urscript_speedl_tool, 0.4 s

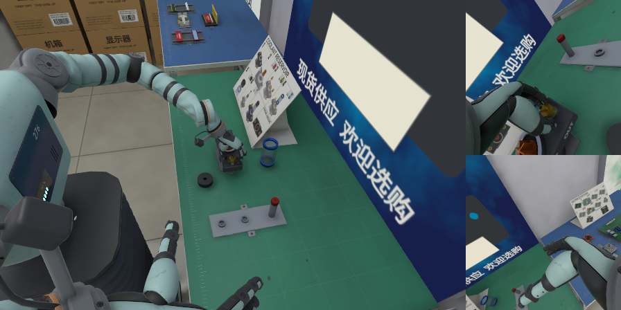R -13 272 109, 27 48 83, 82 33 -46, 81, tips 13 -10 103, 18 89 104, 3 90 105. L 16 718 639, -2 100 0, -99 -2 12, 30, tips 12 -18 104, 20 -61 105, 6 -61 105. Base. Camera 801, 2 74 67, 100 -3 0

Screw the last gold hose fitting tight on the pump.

speedl(in_tool([0.000, 0.001, -0.001, 0.00, 0.00, 0.00]), a=5) # right
rq_move(0) # right
set_thumb([0.000, 0.000, 0.000]) # right
set_index([0.000, 0.000, 0.000]) # right
set_middle([0.000, 0.000, 0.000]) # right
speedl(in_tool([0.000, -0.004, -0.002, 0.01, 0.01, -1.49]), a=5) # left
rq_move(225) # left
set_thumb([0.000, -0.027, 0.000]) # left
set_index([0.000, 0.029, 0.000]) # left
set_middle([0.000, 0.028, 0.000]) # left
set_base([0.000, 0.000, 0.000])
